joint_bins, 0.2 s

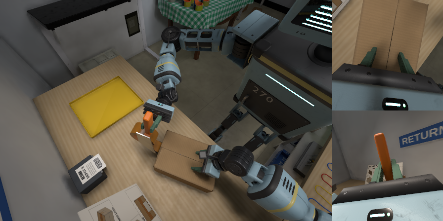R joints 91 61 -93 113 -71 -40 143, 586 -200 319, 80 49 34, 52 -86 2, 22. L joints 91 24 -84 107 -118 65 24, 472 -28 120, 26 -43 -86, -86 -51 -1, 60. Torso joints 466. Base. Camera 668 8 782, -32 -41 -85, -80 60 0

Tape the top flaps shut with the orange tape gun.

140 131 125 132 139 131 124 1 129 128 128 128 128 128 128 138 127 128 128 128
